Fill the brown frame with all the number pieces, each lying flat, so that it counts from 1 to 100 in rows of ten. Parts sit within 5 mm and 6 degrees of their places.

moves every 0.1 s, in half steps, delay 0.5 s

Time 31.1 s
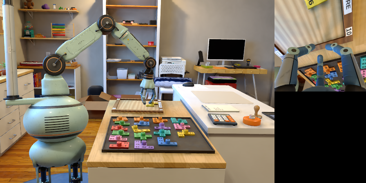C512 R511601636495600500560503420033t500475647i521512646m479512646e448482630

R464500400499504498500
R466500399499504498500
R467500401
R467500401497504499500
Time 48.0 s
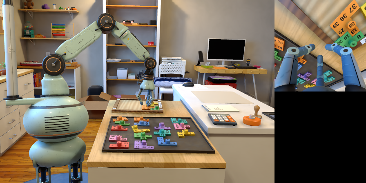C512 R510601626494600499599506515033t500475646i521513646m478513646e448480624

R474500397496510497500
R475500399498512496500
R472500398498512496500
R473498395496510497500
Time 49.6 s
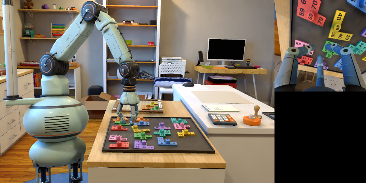C512 R486601535503600494598496482033t500475646i521513646m478513646e440473574

R488518453
R495512476497502499500
hold
hold
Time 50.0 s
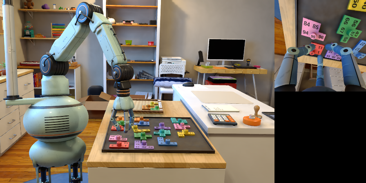C512 R480602513504600493597494475033t500475646i521513646m478513646e436477561

hold
R497516499i501500500
R495532498t500503499i496498499m504498499
R495536498t500504500i497498500m503498500
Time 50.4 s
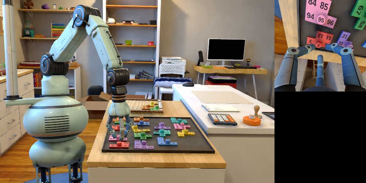C512 R478604504505599491596492472033t500475646i521513646m478513646e436480556

R497532499500502500500m503498501
R500518500t500503501i498498501m503498501
Rt500504500i497498500m504498500
Rt500504500i496498500m505497499
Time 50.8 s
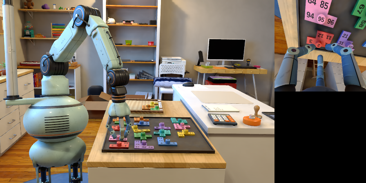C512 R478607504505599491596492472033t500476646i521513646m479513646e437481555

R500498500t500505500i496498500m505497500
R500488500t500500501i501500500
R500476500t500501500i499499500m500499500
R500464500t500504498i495497498m504498498
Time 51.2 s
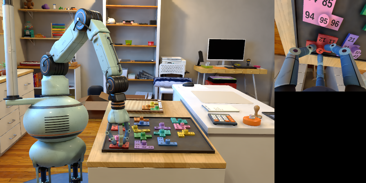C512 R477612504505599491595492471024t500480646i518510646m482510647e438484554

R502458504t500506497i492496497m505497497
R504464518501496502500i493496497
R510476538501490502500i494496497
R517486563500484500500t500504498
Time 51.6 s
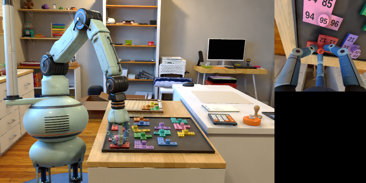C512 R477610504505599491595492471019t500482647i517510647m486508647e437482555

R524490584500480500500
R528494598500478500500
R530498606500476500500
R531500608500476500500
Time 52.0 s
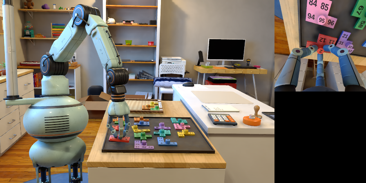C512 R478602507505599491596493473016t500484646i515509647m487507646e435477559

R531500608502476499500
R531500608502474499500t500505498i494495497m507497497
R530500606502474499500t500506497i493495496m507497496
R528500607503476501500i492495496m508497496
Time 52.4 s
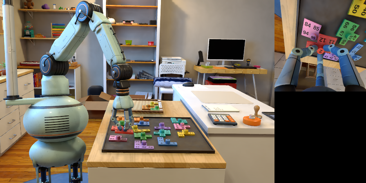C512 R483600526506599491599493488016t500484646i515509647m487507646e438473573

R530500606503476501500m507497496
R530500606502476499500
R531500608500474500500
R530498606500474500500
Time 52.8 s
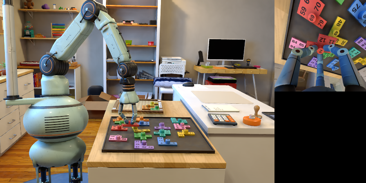C512 R490601549508599492599492507016t500484646i515509647m487507646e441470587

R530500606502476499500
R530500606502476499500
R531500608503476501500
R532500607503476501500
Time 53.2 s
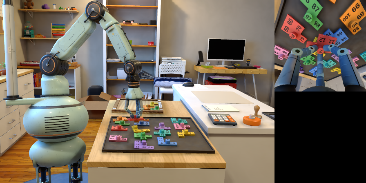C512 R497601573509599494597493525016t500484646i515509646m487507646e443470601

R530500606502474499500
R531500608502474499500
R530500606502476499500
R531500608502476499500
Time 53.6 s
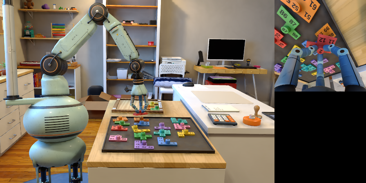C512 R503601594510599495591493541016t500484646i515509646m487507646e443472611

R531500608500474500500
R531500608500474500500
R530502606502476499500
R532500605502476499500
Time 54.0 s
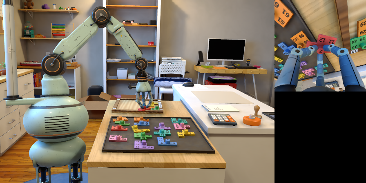C512 R511601620510599498580493559016t500484646i515509646m487507646e444476625

R532500607502474499500
R531500608502474499500
R531500608502476499500
R531500608502476499500
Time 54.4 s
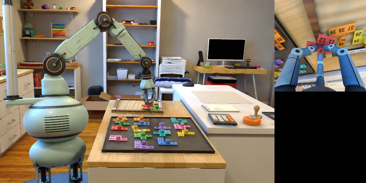C512 R517601644510599499568493573016t500484646i515509646m487507646e446483636

R531502608502474499500
R529506599502476499500
R526508590502478499500
R521510570502484499500
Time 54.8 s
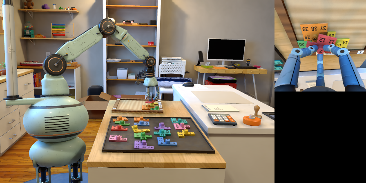C512 R524601667510599501553493585016t500484646i515509646m487507646e449493645

R516512550502488499500
R509508527
hold
hold
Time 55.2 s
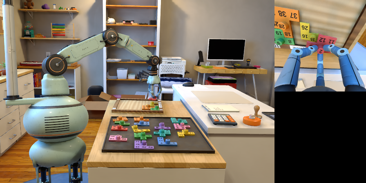C512 R531601690510599503537493593016t500484646i515509646m487507646e453509653

hold
R502500499506498508500
R502500499510498515500
R505500497512498519500
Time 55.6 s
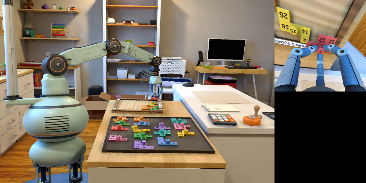C512 R533603699509599504530493595016t500484646i515509646m487507646e455518655

R504500498511496517500
R500508500508496512500
R500516500
R500520500i491494495m506497497
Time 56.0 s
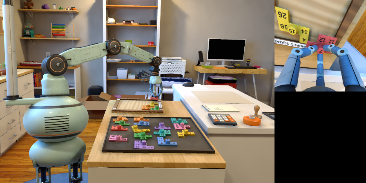C512 R533603699506600507529491595016t500484646i515509646m487507646e457521653

R500518500
R500516500
R500514500
R503512501500502500500
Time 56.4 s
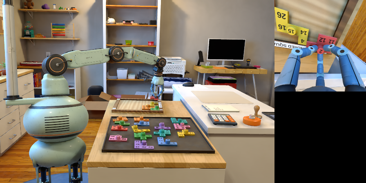C512 R533604699495599514528488595016t500484646i515509646m487507646e461530650

R504512500
R503508501
hold
hold
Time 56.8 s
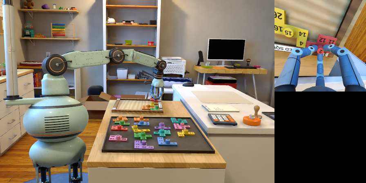C512 R534608699495599514528488595016t500484646i515509646m487507646e461532650

hold
hold
Rt500504498i494496497m505498498
Rt500502499i498499499m502499499
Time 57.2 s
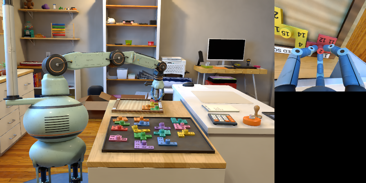C512 R534610699495599514529488595016t500484646i515509646m487507646e461535650

Rt500499500i501501500m499501500
Rt500497500i503501500m497502500
Rt500496500i503501500m497502500
Ri502501500
Rm497501500
Rm498501500
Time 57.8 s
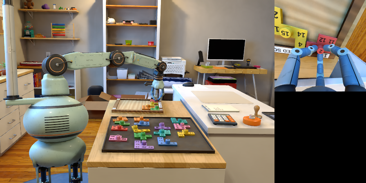C512 R534610699495599514529488595018t500483646i516509646m486507646e461535650

R500498500
R500480500
R501462497t500497500i503502500m497502500
R500460482t500496500
R498470463497500499500m497502500
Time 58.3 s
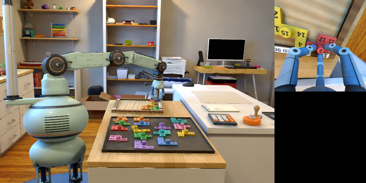C512 R534610699495599514529488595025t500479646i519510646m483510646e461535650

R497478439
R497484417497500499500
R497492403m499501501
R497498399497500499500
